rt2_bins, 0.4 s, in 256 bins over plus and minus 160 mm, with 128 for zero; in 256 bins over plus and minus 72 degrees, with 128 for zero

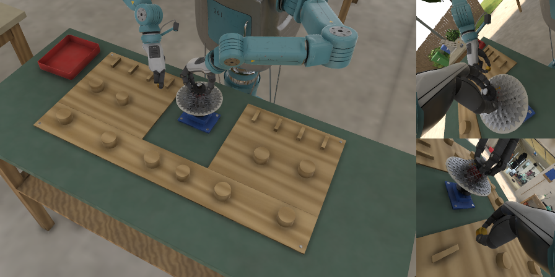R 507 -25 71, 0 0 -100, 70 71 0, 8, tips 15 31 124, 15 63 125, 7 45 63. L 501 140 145, 0 0 -100, -13 99 -1, 45, tips 15 -17 124, 24 -77 125, 6 -77 126. Base. Camera 1160 662 960, -50 -36 -79, -61 79 2

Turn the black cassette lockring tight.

0 128 128 128 128 128 128 255 128 128 128 128 128 128 128 128 128 128 128 128 128 128 192 137 128 128 128 128 128 128 128 128 128 128 128 128
